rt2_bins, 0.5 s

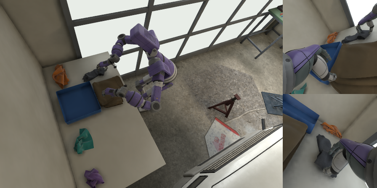R 557 -96 44, 20 -1 -98, 98 -5 20, 51, tips 15 14 124, 21 80 126, 4 80 125, -13 80 121. L 526 265 164, 15 -8 -99, -85 50 -17, 51, tips 15 -14 124, 21 -80 126, 4 -80 126, -12 -81 122. Base. Camera 562 938 1469, -22 -43 -87, -97 21 15

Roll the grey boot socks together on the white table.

0 127 128 112 128 130 129 117 128 128 128 128 129 128 128 128 128 128 128 128 128 128 128 128 128 128 118 128 128 128 128 128 128 128 128 128 128 128 128 128 128 128
